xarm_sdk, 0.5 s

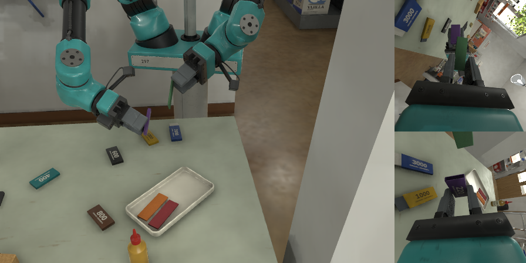R 801 18 928, 20 90 -39, 59 20 78, 28. L 706 101 999, 69 -60 -39, 51 3 86, 24. Camera 1473 265 1421, -80 -13 -59, -15 99 -1
right.set_servo_cartesian([800.8, 18.3, 927.9, 116.4, -29.5, 153.6])
right.set_gripper_position(254)
left.set_servo_cartesian([706.2, 101.3, 999.3, 114.7, 19.3, 57.6])
left.set_gripper_position(216)

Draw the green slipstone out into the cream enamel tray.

right.set_servo_cartesian([764.6, -88.4, 911.6, 156.9, -19.4, 140.7])
right.set_gripper_position(0)
left.set_servo_cartesian([761.2, 129.7, 975.4, 117.1, -8.8, 37.3])
left.set_gripper_position(2)
